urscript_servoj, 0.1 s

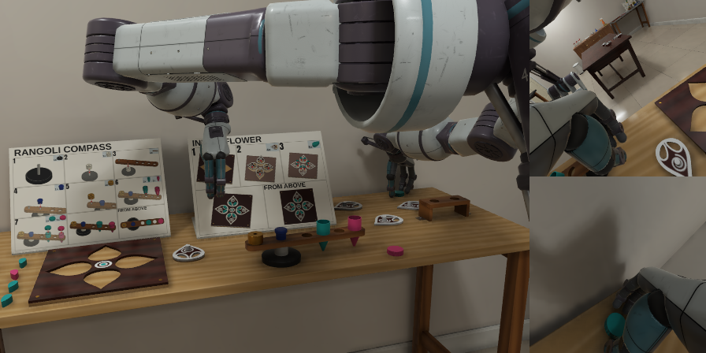R joints 84 15 -50 36 12 -72 83, 1002 -326 21, 6 2 -100, 49 -87 1, 56, tips 21 20 153, 34 96 154, 9 97 154. L joints 113 50 -105 85 112 -106 -146, 650 370 176, 0 0 -100, 100 0 0, 8, tips 21 -44 153, 34 -72 155, 9 -72 154. Torso joints 477. Base. Camera -558 494 514, 95 -20 -25, -21 -98 -2
servoj([1.4650, 0.2657, -0.8714, 0.6285, 0.2073, -1.2553, 1.4421]) # right
rq_move(135) # right
set_thumb([0.021, 0.020, 0.153]) # right
set_index([0.034, 0.096, 0.154]) # right
set_middle([0.009, 0.097, 0.154]) # right
servoj([1.9763, 0.8809, -1.8338, 1.4817, 1.9522, -1.8453, -2.5423]) # left
rq_move(238) # left
set_thumb([0.021, -0.044, 0.153]) # left
set_index([0.034, -0.072, 0.155]) # left
set_middle([0.009, -0.072, 0.154]) # left
set_torso([0.477])
set_base([0.000, 0.000, 0.0000])

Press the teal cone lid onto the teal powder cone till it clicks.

servoj([1.4653, 0.2593, -0.8716, 0.6115, 0.2040, -1.2419, 1.4443]) # right
rq_move(151) # right
set_thumb([0.022, 0.029, 0.152]) # right
set_index([0.033, 0.092, 0.154]) # right
set_middle([0.009, 0.094, 0.153]) # right
servoj([1.9757, 0.8790, -1.8339, 1.4791, 1.9524, -1.8457, -2.5430]) # left
set_middle([0.009, -0.072, 0.155]) # left
set_base([0.000, 0.000, 0.0002])
